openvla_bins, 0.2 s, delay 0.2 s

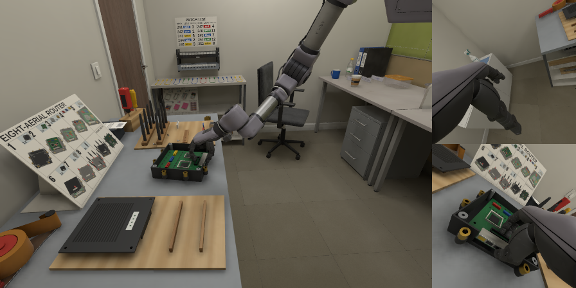R -61 58 893, -13 86 49, -98 -20 9, 35, tips 15 20 124, 23 70 125, 5 70 125, -12 42 56, -28 39 51. L 484 106 180, 3 88 47, 84 -28 47, 96, tips 15 12 123, 26 -106 124, 5 -106 125, -16 -106 122, -40 -102 103. Base. Camera 1366, -3 -88 -47

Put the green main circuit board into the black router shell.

128 128 128 128 128 128 54 129 128 127 128 128 128 128 128 128 128 129 127 128 129 127 128 128 128 128 128 128 255 128 128 128 128 128 128 128 128 128 128 128 128 128 128 128 128 128 128
